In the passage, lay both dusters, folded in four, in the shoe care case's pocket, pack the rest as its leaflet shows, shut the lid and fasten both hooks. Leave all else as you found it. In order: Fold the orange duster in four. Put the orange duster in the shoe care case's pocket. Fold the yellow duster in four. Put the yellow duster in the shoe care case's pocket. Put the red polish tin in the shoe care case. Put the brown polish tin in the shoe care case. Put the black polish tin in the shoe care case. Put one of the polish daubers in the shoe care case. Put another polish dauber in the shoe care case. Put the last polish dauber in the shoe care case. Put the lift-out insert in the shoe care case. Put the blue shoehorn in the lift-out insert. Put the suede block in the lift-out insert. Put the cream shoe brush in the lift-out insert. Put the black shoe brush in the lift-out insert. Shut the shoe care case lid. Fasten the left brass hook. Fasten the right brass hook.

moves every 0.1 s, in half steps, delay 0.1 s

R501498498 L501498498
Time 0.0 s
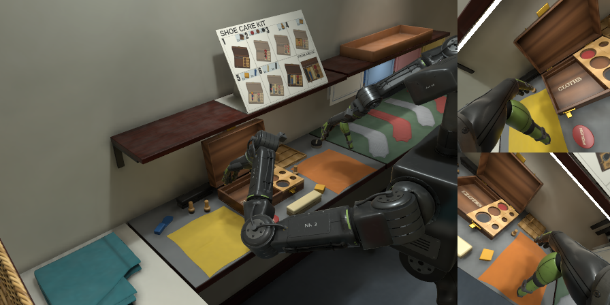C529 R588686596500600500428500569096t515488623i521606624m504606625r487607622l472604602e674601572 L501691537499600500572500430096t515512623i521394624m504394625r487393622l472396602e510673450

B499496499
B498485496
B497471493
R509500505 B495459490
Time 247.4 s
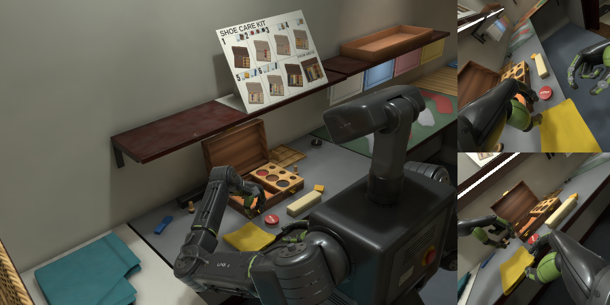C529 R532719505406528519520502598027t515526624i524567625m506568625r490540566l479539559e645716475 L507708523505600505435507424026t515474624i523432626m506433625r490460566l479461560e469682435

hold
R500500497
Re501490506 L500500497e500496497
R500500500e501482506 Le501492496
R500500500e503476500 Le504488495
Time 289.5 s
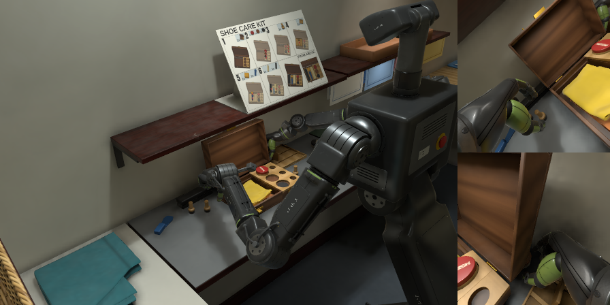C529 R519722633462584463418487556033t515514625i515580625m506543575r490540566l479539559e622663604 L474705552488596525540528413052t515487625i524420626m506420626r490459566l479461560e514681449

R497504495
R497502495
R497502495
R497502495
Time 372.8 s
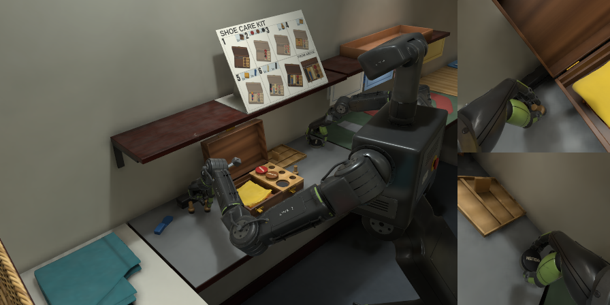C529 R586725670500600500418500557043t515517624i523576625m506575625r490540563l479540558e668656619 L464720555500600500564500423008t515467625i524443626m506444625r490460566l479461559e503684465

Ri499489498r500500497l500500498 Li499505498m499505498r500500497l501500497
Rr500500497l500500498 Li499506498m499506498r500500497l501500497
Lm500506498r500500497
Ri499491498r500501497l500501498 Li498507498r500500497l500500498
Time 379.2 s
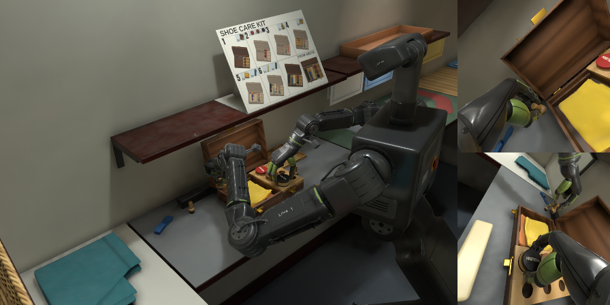C529 R536713580500600500404500472043t515517624i523575625m506574625r490543556l478542551e627672620 L478702562491598515552517417005t515464624i524443625m506446625r490457556l478458551e502683463

R500502500
R501504498
R501504498
R501504498
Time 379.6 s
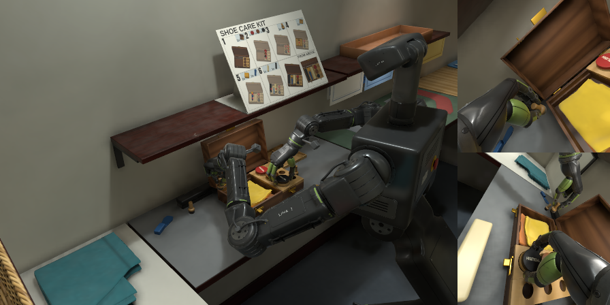C529 R536715580500600500404500472043t515517624i523575625m506574625r490543556l478542551e627672620 L478702562491598515552517417005t515464624i524443625m506446625r490457556l478458551e502683463

R501502498
R501500498
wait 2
Rt501509499i500495500m500496500
Rt499500500i500499500m500499500
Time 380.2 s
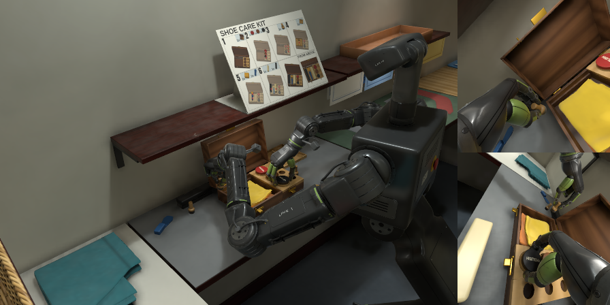C529 R536715580501600500404501472043t515517624i523575625m506574625r490543556l478542551e627673620 L478702562491598515552517417005t515464624i524443625m506446625r490457556l478458551e502683463

Rt500498500i500502500m500502500
Rt500496500i500504500m500504500
Rt500496500i500505500m500504500
hold
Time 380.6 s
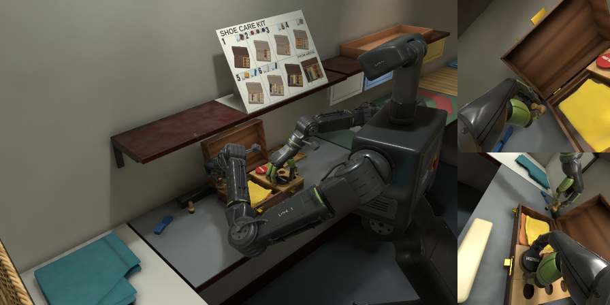C529 R536715580500600500404500472049t515514624i524578625m506577626r490543556l478542551e627673620 L478702562491598515552517417005t515464624i524443625m506446625r490457556l478458551e502683463

hold
Rt500498500i500502500m500501500
hold
Rt501498500i499501500
Rm500501500
hold
Rm500502500
hold
Rt500500499
Rm500502500
Rt500501500i501500500
R501498498
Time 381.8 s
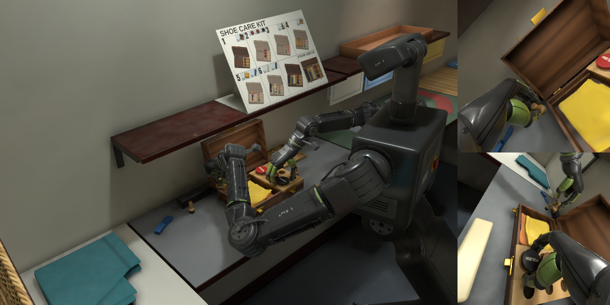C529 R536715580500600500404500472055t515510624i523581625m506580625r490543556l478542551e627673620 L479702562491598515552517417005t515464624i524443625m506446625r490457556l478458551e502683463

R501494498m500501500
R501490498
R501484498i500499500m500501500r500499502l500499502
R501480498500502500500t500501500r500496503l500499504
R503478500r500499505l500499503
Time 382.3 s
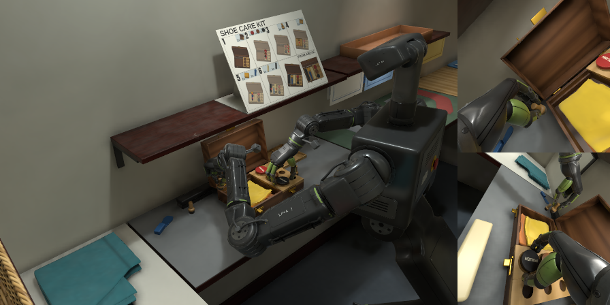C529 R536714580500600500404500472055t515511624i524581625m506581625r490543556l478541552e627672620 L478702562491598515552517417005t515464624i524443625m506446625r490457556l478458551e502683463

R503482500500502500500r500499504l501498503
Rl501498503
Rt499501500r500501504l501499503
Rr500501504
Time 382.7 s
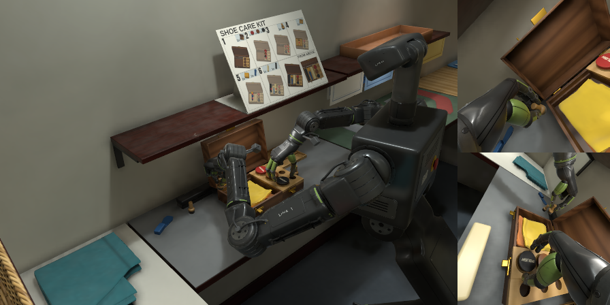C529 R536711580500600500404500474054t516512624i524580625m506581625r490540561l479539556e626671621 L479702562491598515552517417005t515464624i524443625m506446625r490457556l478458551e502683463

Rr500500502l500500502
R504496501500504500500t500511500i500490500m500489500r500499502l500500502
R508490506500510500500t500505500i500498500m500498500l500500501
R513490516500518500500t500503500i500497500m500497500
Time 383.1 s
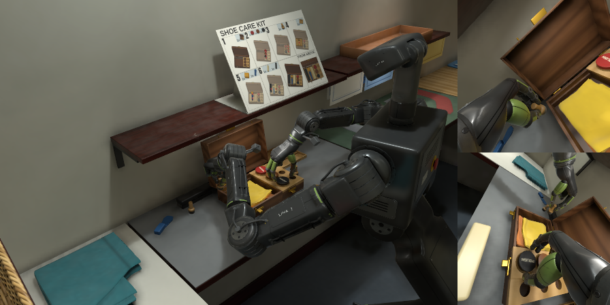C529 R537710580500600500403500475049t515515624i524578625m506579625r490541565l479539559e627671621 L478702562491598515552517417005t515464624i524443625m506446625r490457556l478458551e502683463

R518492525500524500500t500503500i500496500m500495500
R523496529500528500500i500495500m500495500
R523496532500530500500t500504500i500496500m500496500
R523496532500532500500t500504499i500498499m500498499
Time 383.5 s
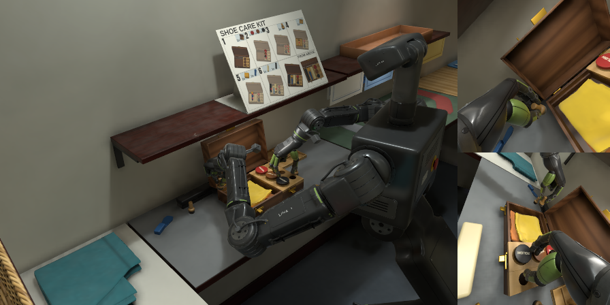C529 R540709585500600500400500492037t515520624i524572625m506572625r490540566l479539559e632670622 L478702562491598515552517417005t515464624i524443625m506446625r490457556l478458551e502683463

R522496530500532500500t501510498i499495499m500495499r500500498l500501498
R522498530500530500500t500502500i500498500m500499500r499500500l500501500
R521500532500530500500t501506499i500496500m500497500r500500498l501500499e520488503
R520500536501530498500t500496501i500502501m500502501r500500501l501500501e519492502
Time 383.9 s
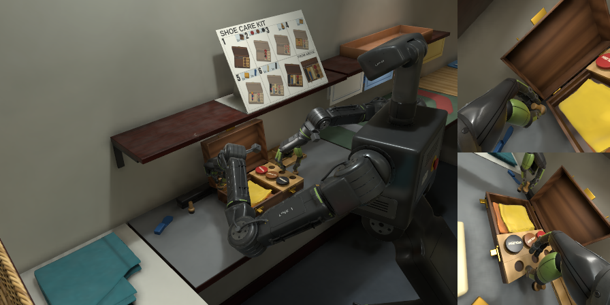C529 R545709592500600499401500516025t515528623i523568625m506568624r490540565l478539558e638670622 L479702562491598515552517417005t515464624i524443625m506446625r490457556l478458551e502683463

R518502538501530498500e517498501
R517506539500530500500l500500501
R518508542500532500500
R516508541501530498500
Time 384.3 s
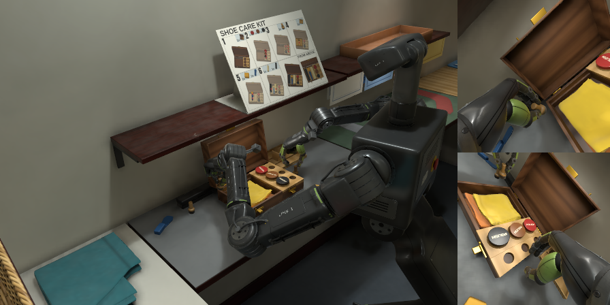C529 R549710601500600499408500538030t515524624i523569626m506570625r490540566l479539559e642668622 L479702562491598515552517417005t515464624i524443625m506446625r490457556l478458551e501683463

R514510534501526498500
R510510526502518501500
R506514515502510501500
R503512505500504500500
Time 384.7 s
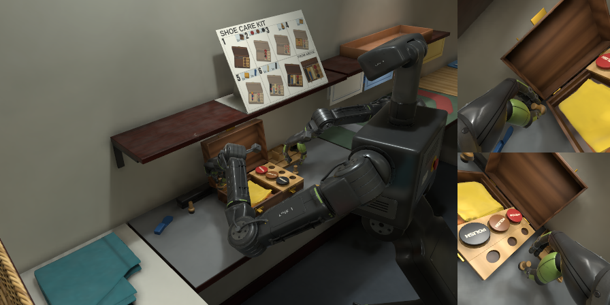C529 R552712609500600500417500555031t515524624i523570626m506570625r490540566l479539559e645669622 L479702562491598515552517417005t515464624i524443625m506446625r490457556l478458551e501683463

R502508501
R500504500
hold
hold
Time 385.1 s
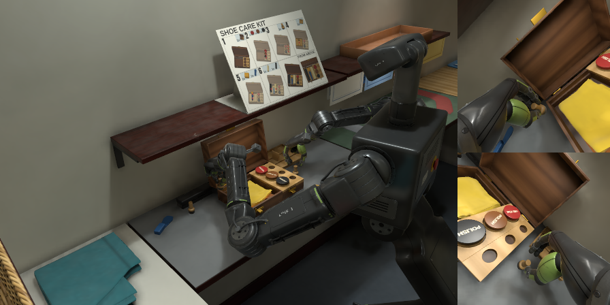C529 R552715610500600500418500557031t515524624i523570626m506570625r490540566l479539559e645669621 L479702562491598515552517417005t515464624i524443625m506446625r490457556l478458551e501683463

hold
R502500497
R504502498
R504506498
R504510498
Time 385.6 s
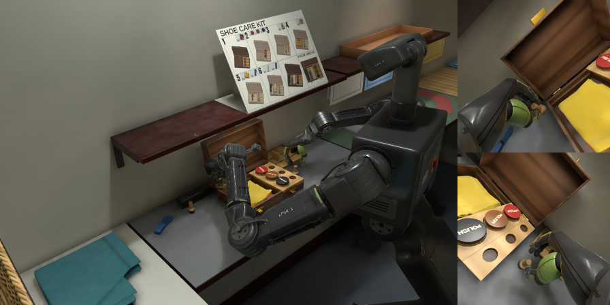C529 R553715610500600500418500557031t515524624i523570626m506570625r490540566l479539559e646670621 L479702562491598515552517417005t515464624i524443625m506446625r490457556l478458551e501683463

R504512501
R504512501
R504510498
R502510497
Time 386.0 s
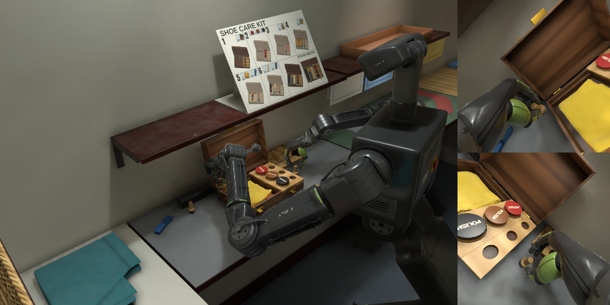C529 R553718610500600500418500557031t515524624i523570626m506570625r490540566l479539559e647670621 L479702562491598515552517417005t515464624i524443625m506446625r490457556l478458551e501683463

R501508498
R501506498
R501504498
R501502498
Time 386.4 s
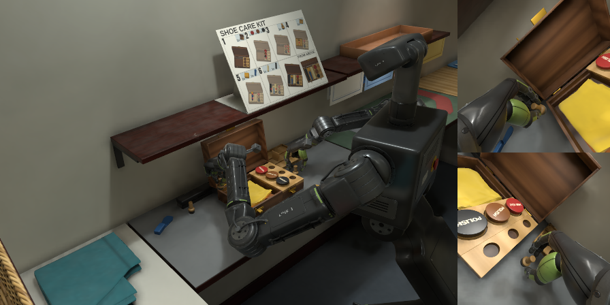C529 R554721610500600500418501557031t515524624i523570626m506570625r490540566l479539559e647671620 L479702562491598515552517417005t515464624i524443625m506446625r490457556l478458551e501683463

hold
hold
Rt500505500i500494500m500495500
hold
Rt500505500i500494500m500495500
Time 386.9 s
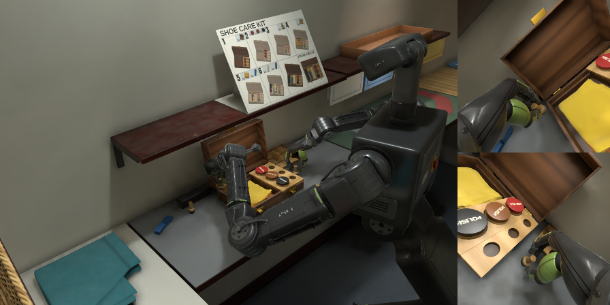C529 R554721610500600500418500557026t515526624i523567626m506568626r490540566l479539559e647671620 L479702562491598515552517417005t515464624i524443625m506446625r490457556l478458551e501683463

Rt500504500i500494500m500494500
Rt499504500i500494500m500495500
Ri500494500m500494500
Rt500504500i500493499m500494499
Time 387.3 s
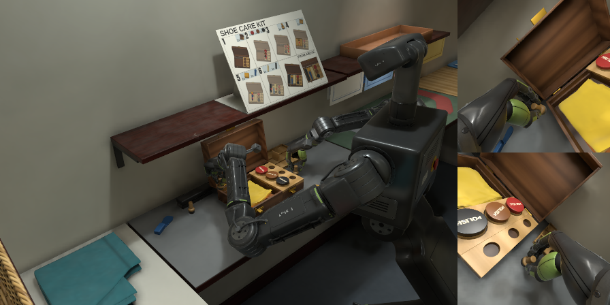C529 R554721610500600500418500557013t515532624i523559626m506561626r490540566l479539559e647671620 L479702562491598515552517417005t515464624i524443625m506446625r490457556l478458551e501683463

Rt500504500i500493499m500494499
Rt500499500i500499499m500495500
Rm500496500
Rt501502499i499498499m500498500
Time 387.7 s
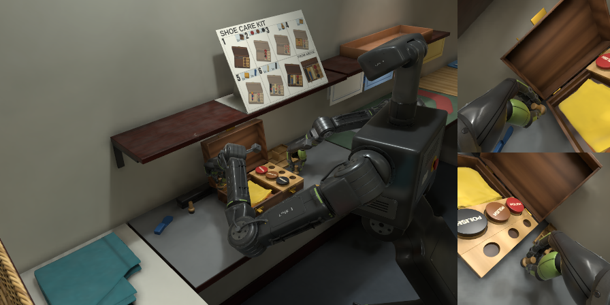C529 R554721610500600500418500557009t514531625i524556626m506554625r490540566l479539559e647671620 L479702562491598515552517417005t515464624i524443625m506446625r490457556l478458551e501683463

Rt501509498i499495499m500499499
Rt501513497i499494499m499498498r500500497l500500497
Rt501511497i499494498l501500497 Lt503490497
Rt502509498i499492498r500500497
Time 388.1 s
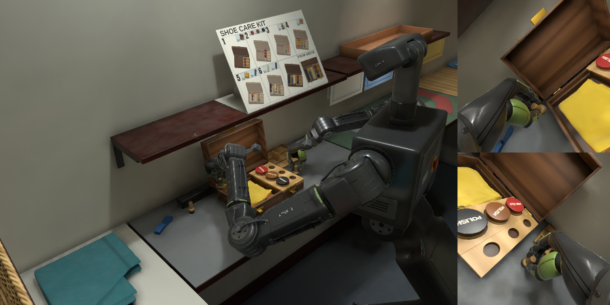C529 R554721610500600500418500557005t514534624i524557626m506553624r490540564l479539558e647671620 L479702562491598515552517417005t515464624i524443625m506446625r490457556l478458551e501683463

Ri498492497m500498499r500500497l501501498
Rl500500498
Rr500500497l500500498
Rm500499500r500500497l500500498
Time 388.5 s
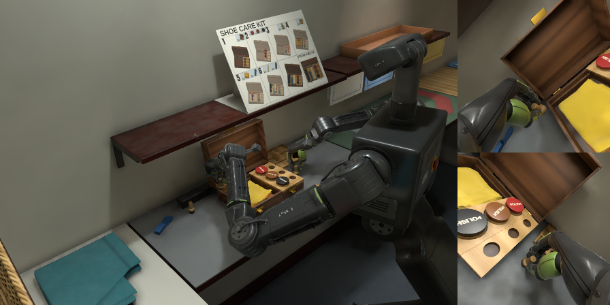C529 R554721610500600500418500557004t514535624i524556626m506552624r490540561l479540555e647671620 L479702562491598515552517417005t516464624i524443625m506446625r490457556l478458551e501683463

Lt501489496
Rr500501498l500501498
hold
hold
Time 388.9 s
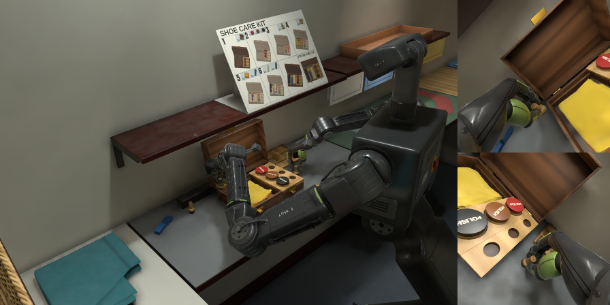C529 R554721610500600500418500557004t514535624i524556626m506552624r490541558l479540553e647671620 L479702562491598515552517417005t516464624i524443625m506446625r490457556l478458551e501683463

Ri498492497r499501499l500501499
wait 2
R500496497m501500500r500501499
R500494497
R501490498
R501486498
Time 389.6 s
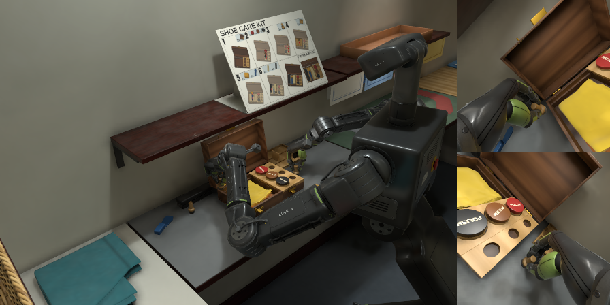C529 R554721610500600500418500557005t514534624i524556626m506552624r490542556l478541551e647671620 L479702562491598515552517417005t516464624i524443625m506446625r490457556l478458551e501683463

R501482498 Lt500490497
R501478496
R501472493
R502468491
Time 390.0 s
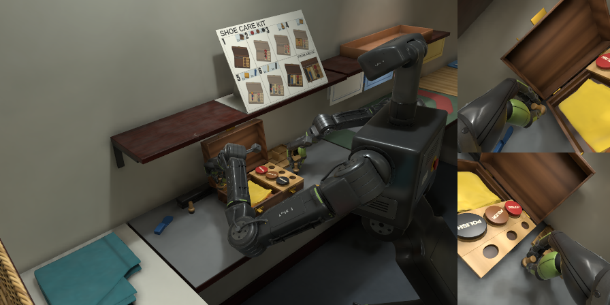C529 R554717610500600500418500557005t514534624i524556626m507552624r490542556l478541551e647670621 L479702562491598515552517417005t515464624i524443625m506446625r490457556l478458551e501683463

R502466488
R500466487
R496472479500498500500
R494478469502496501500
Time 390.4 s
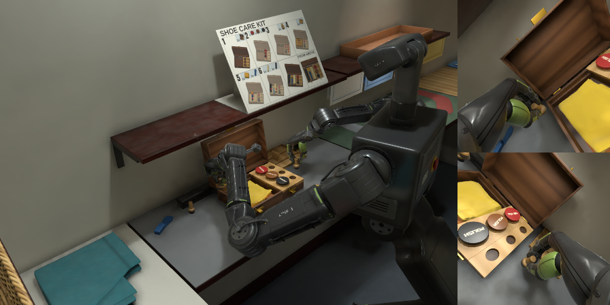C529 R554710608500600500418500557005t514534624i524556626m507552624r490542556l478541551e646669622 L479702562491598515552517417005t515464624i524443625m506446625r490457556l478458551e501683463

R492486463502492501500e479500501
R489492456502490501500e474504500
R487496452502490501500e470508499
R487496452500490503500e473514496
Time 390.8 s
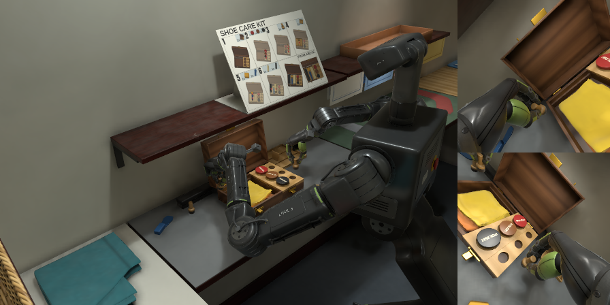C529 R551707601499600501415499552005t514534624i524556626m507552624r490542556l478541551e641669622 L479701562491598515552518417005t515464624i524443625m506446625r490457556l478458551e502683463

R490498458500492503500
R492502465502494501500
R493504474
R495506481
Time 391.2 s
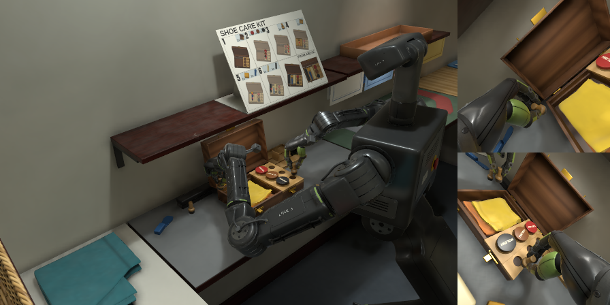C529 R549708592498600501412497547005t514534624i524556626m507552624r490542556l478541551e635672621 L479702562491598515552517417005t515464624i524443625m506446625r490457556l478458551e502683463

R496504486
R498502493
R500500497
hold
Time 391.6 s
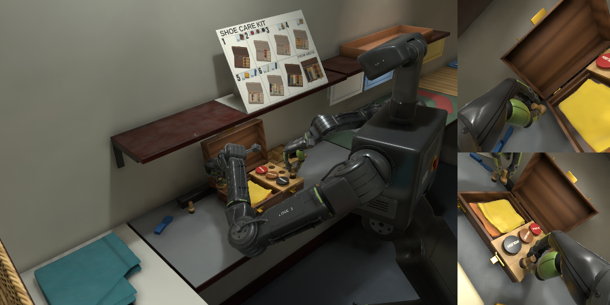C529 R547709589498600502412497547005t514534624i524556626m507552624r490542556l478541551e633674620 L478702562491598515552517417005t515464624i524443625m506446625r490457556l478458551e502683463

hold
R501498496t503508498i498491497m499501501r500501499
R499500494
R501502496
R501502498
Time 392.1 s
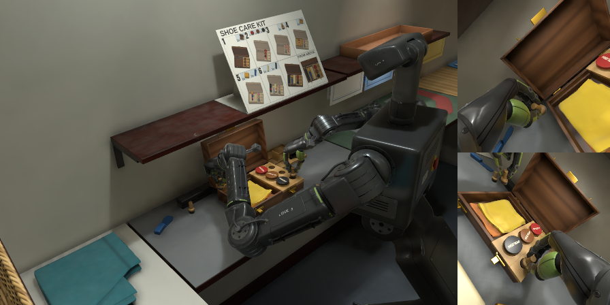C529 R547709588498600501412497547005t514534624i524556626m506553625r490543556l478541551e632674620 L479702562491598515552517417005t515464624i524443625m506446625r490457556l478458551e502683463

R501504498m500499500
R501506498
R501506498
R501506498
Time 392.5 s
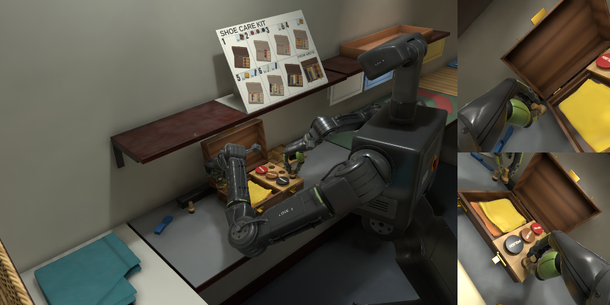C529 R547710588498600501412497547005t514534624i524556626m506553625r490543556l478541551e633675620 L478702562491598515552517417005t515464624i524443625m506446625r490457556l478458551e502683463

R501508498
R503506500
R503502500
R501500498
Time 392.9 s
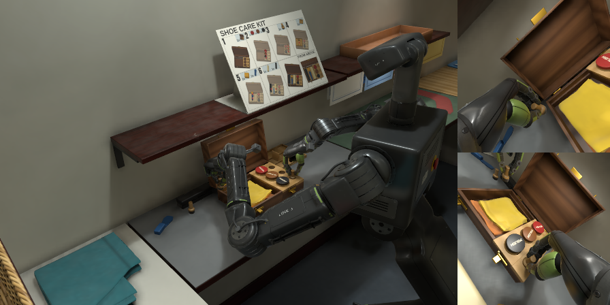C529 R547712588498600501412497547005t514534624i524556626m506553625r490543556l478541551e633675619 L478702562491598515552517417005t515464624i524443625m506446625r490457556l478458551e502683463

hold
Rt500509497m500496497
Rt498508498i500498500m500493496
Rt498507498
